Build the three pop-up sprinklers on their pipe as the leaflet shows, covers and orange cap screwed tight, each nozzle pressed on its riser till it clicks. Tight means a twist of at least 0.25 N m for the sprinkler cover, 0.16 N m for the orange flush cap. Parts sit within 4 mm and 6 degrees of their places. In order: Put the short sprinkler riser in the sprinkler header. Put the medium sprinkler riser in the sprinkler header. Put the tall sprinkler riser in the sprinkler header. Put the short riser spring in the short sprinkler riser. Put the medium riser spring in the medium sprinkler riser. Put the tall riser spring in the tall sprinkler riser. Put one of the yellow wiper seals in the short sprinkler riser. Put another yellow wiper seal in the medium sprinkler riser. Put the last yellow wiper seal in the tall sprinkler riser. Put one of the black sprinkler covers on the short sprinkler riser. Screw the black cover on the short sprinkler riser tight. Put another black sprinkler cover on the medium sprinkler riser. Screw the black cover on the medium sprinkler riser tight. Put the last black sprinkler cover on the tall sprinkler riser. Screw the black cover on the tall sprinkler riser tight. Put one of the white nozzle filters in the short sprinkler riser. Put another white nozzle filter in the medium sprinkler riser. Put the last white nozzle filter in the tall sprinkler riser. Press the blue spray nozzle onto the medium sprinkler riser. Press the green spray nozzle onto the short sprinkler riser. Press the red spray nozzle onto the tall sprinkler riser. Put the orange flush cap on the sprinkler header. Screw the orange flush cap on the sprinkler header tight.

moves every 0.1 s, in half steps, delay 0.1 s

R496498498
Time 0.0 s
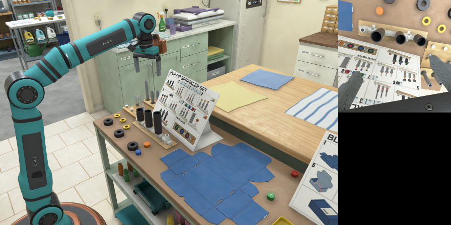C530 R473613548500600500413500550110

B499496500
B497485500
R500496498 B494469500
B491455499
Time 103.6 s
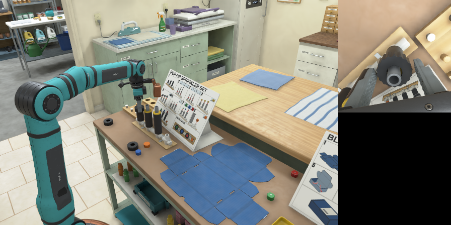C530 R455670568500600500476500597062

R500496498500374500500
R500496498500376500500
R500496498502376500500
R498498498502376500500
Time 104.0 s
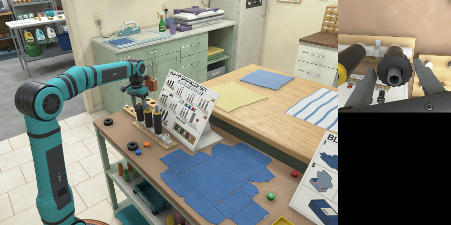C530 R455670568500600499415500552062

R500498498502376500500
R500498498500374500500
R500496498500374500500
R500496498500374500500
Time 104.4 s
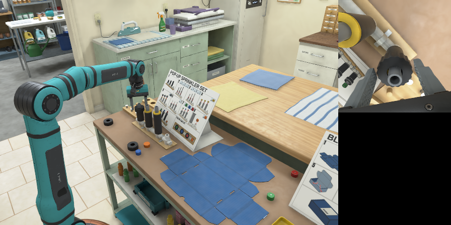C530 R455670568500600500402500478062

R500496498500376500500
R500498498500376500500
R498498500500376500500
R498498500500376500500
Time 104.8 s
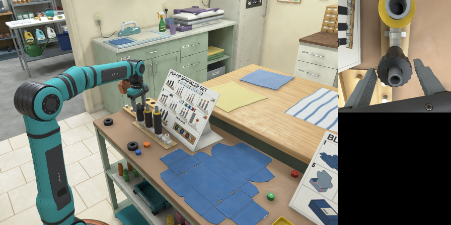C530 R455670568500600500446500416062

R498496498498376500500
R500496498498402500500
R500496498500442500500
R500498498500480500500
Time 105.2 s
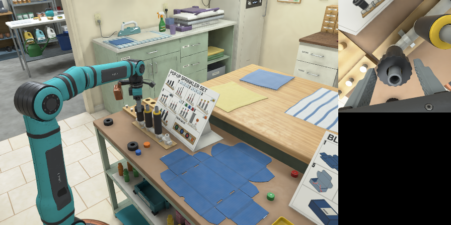C530 R455670568500600500517500401062

hold
hold
R500498500500502500478
hold
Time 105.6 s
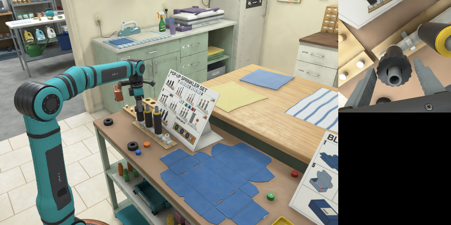C530 R455670568500600500526500403062

hold
hold
hold
R500498498500528500500
R500498498500570500500
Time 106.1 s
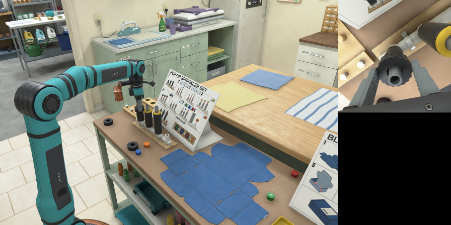C530 R455670568500600500525500403053

R500498498500610500500
R500498498500626500500
R500498498500630500500
R500498498500630500500
